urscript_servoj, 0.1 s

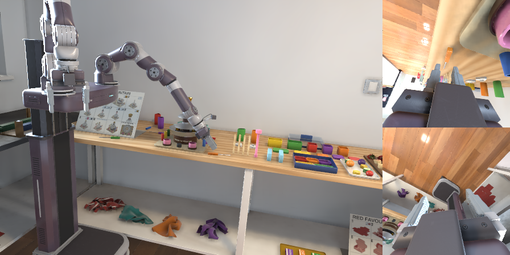R joints 46 -10 42 101 0 47 0, 277 -409 1136, 0 0 -100, -71 -70 0, 94. L joints 6 61 53 29 75 -4 110, 651 266 851, 60 13 -79, -21 98 0, 30. Torso joints 824. Base. Camera 896 -1207 1337, -24 94 -25, 96 26 6
servoj([0.7979, -0.1730, 0.7357, 1.7601, 0.0052, 0.8212, -0.0056]) # right
rq_move(0) # right
servoj([0.1061, 1.0732, 0.9297, 0.4989, 1.3051, -0.0673, 1.9179]) # left
rq_move(173) # left
set_torso([0.824])
set_base([0.000, 0.000, 0.0000])

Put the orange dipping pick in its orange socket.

servoj([0.1064, 1.1005, 0.9211, 0.4797, 1.3046, -0.0671, 1.9187]) # left
